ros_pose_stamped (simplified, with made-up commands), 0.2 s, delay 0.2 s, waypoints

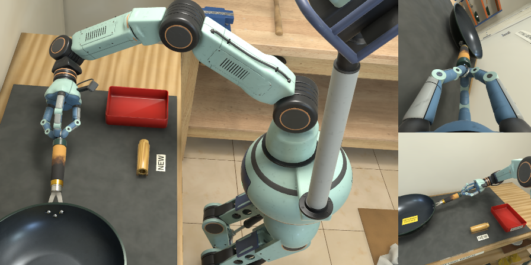R 571 150 135, -12 96 -26, 85 23 47, 3, tips 0 -6 146, 1 7 144, -14 8 144. Base. Camera 312 1032 1102, -7 -70 -72, -99 -4 13
pose: {position: {x: 0.5710, y: 0.1497, z: 0.1347}, orientation: {x: -0.359, y: -0.709, z: -0.505, w: 0.337}}
gripper: {position: 0.0034}
thumb: {thumb_x: 0.0000, thumb_y: -0.0058, thumb_z: 0.1459}
index: {index_x: 0.0008, index_y: 0.0073, index_z: 0.1443}
middle: {middle_x: -0.0139, middle_y: 0.0078, middle_z: 0.1439}
base: {forward: 0.0000, left: 0.0000, turn_left: 0.000}

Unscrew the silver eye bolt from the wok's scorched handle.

pose: {position: {x: 0.5737, y: 0.1489, z: 0.1363}, orientation: {x: -0.032, y: -0.796, z: -0.597, w: 0.095}}
gripper: {position: 0.0000}
thumb: {thumb_x: 0.0000, thumb_y: 0.0010, thumb_z: 0.1430}
index: {index_x: -0.0022, index_y: -0.0009, index_z: 0.1412}
middle: {middle_x: -0.0103, middle_y: 0.0064, middle_z: 0.1430}
base: {forward: 0.0001, left: -0.0003, turn_left: 0.000}
